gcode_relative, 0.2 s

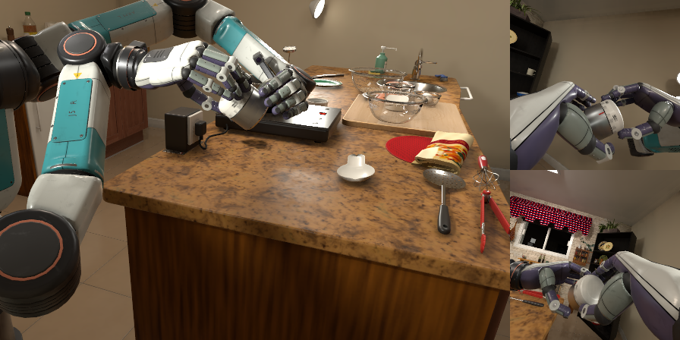R 457 164 1187, 71 38 -60, 70 -22 68, 54, tips 16 13 123, 21 82 123, 4 82 123, -12 74 120, -28 76 108. L 486 183 1169, -40 -86 -31, -69 50 -53, 82, tips 15 1 122, 21 -96 121, 4 -96 123, -12 -96 119, -28 -91 103. Camera 695 -423 1318, -29 88 -37, 94 33 5

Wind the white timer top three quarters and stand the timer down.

T1 G91 G1 X-1.0 Y0.0 Z0.4 A-0.2 B0.2 C0.5 S39.3
T2 G91 G1 X6.7 Y15.1 Z5.9 A0.0 B0.0 C0.0 S85.6
T2 M100 (little) -0.2 -2.3 -1.3
